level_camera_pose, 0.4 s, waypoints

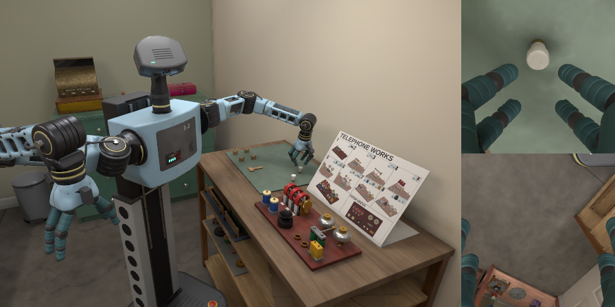R -316 423 532, 0 100 1, 53 -1 85, 112, tips 19 -66 131, 19 66 131, -19 66 131, -19 -66 131. L 335 665 1380, -5 98 20, -96 0 -27, 33, tips 19 25 131, 19 -25 131, -19 -24 131, -19 24 131. Base. Camera 735, 0 41 91, 100 1 0
R421606383500600501553499585112t500500500i500500500m500500500r500500500 L584666595495598520404500473033t500500500i500500500m500500500r500500500 B500500500

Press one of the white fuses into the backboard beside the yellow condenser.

L584672595t500501500i500500499
